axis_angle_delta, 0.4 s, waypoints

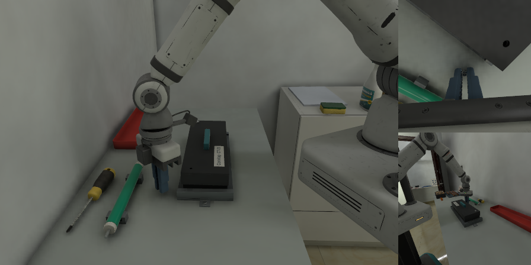R 227 532 25, -1 0 -100, -96 -28 1, 8. Base. Camera -323 661 422, 84 -35 -43, -39 -92 -2

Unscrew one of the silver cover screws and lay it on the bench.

position: 0.0 0.0 -0.7; gripper: 0.0
